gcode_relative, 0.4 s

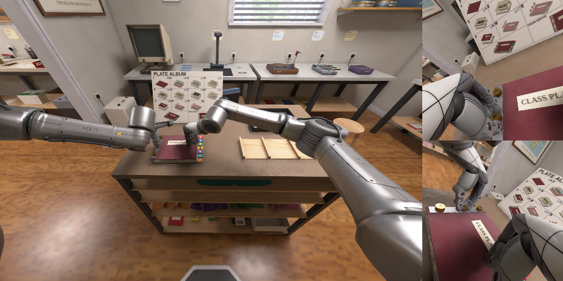R 634 108 43, 0 19 -98, 76 63 12, 0, tips 22 48 87, 18 54 135, 7 47 80, -11 44 72. L 629 261 51, -1 1 -100, -90 -44 1, 12, tips 16 -36 134, 26 -64 136, 7 -64 135, -11 -43 65. Base. Head 0 42. Camera 138 1 515, 74 0 -67, 0 -100 0

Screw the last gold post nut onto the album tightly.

T1 G91 G1 X0.1 Y0.4 Z-0.1
T2 G91 G1 X-0.1 Y0.7 Z-0.3 A0.2 B-0.1 C-45.5 S0.0
T2 M100 (ring) 0.0 -1.2 -2.9
